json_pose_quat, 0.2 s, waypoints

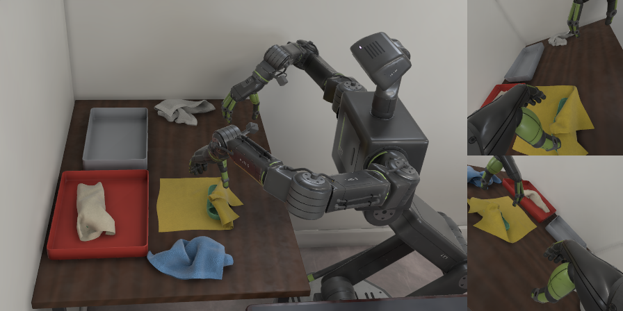R 375 -255 954, 1 -1 -100, 98 21 1, 70, tips 15 5 124, 21 90 126, 4 89 125, -13 90 121, -28 92 108. L 485 6 916, -15 -7 -99, -57 82 3, 85, tips 15 3 124, 21 -97 125, 4 -96 126, -13 -97 122, -27 -97 106. Base. Camera 640 1392 1935, -12 -82 -56, -99 11 6
{"right": {"position": [0.375, -0.255, 0.954], "rotation": [0.006, 0.628, 0.778, 0.000], "gripper": 0.070, "thumb": [0.015, 0.005, 0.124], "index": [0.021, 0.090, 0.126], "middle": [0.004, 0.089, 0.125], "ring": [-0.013, 0.090, 0.121], "little": [-0.028, 0.092, 0.108]}, "left": {"position": [0.485, 0.006, 0.916], "rotation": [0.080, 0.297, -0.951, 0.011], "gripper": 0.085, "thumb": [0.015, 0.003, 0.124], "index": [0.021, -0.097, 0.125], "middle": [0.004, -0.096, 0.126], "ring": [-0.013, -0.097, 0.122], "little": [-0.027, -0.097, 0.106]}, "base": [0.000, 0.000, 0.000]}

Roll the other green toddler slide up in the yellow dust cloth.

{"right": {"position": [0.376, -0.256, 0.954], "rotation": [0.006, 0.634, 0.773, 0.002], "thumb": [0.015, 0.004, 0.124], "index": [0.021, 0.091, 0.126], "little": [-0.028, 0.092, 0.109]}, "left": {"position": [0.481, 0.007, 0.917], "rotation": [0.058, 0.360, -0.931, 0.017], "gripper": 0.086, "middle": [0.004, -0.098, 0.126], "ring": [-0.013, -0.098, 0.122], "little": [-0.027, -0.098, 0.105]}, "base": [0.001, 0.000, 0.000]}
